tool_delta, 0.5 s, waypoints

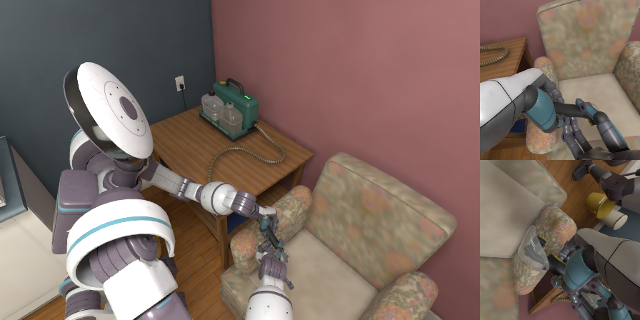R 164 1052 572, 50 27 82, -67 72 17, 31, tips 22 30 153, 30 83 154, 6 80 153. L 139 1009 604, 16 93 -33, -60 -18 -78, 25, tips 20 -32 153, 30 -79 154, 6 -76 155. Base. Camera 1797, 0 68 73, 100 0 0

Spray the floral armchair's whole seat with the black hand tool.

R552462487495508486485t502535489i500476492m500494498 L554503525494515499485t506465488i500523492m501510496 B500500500
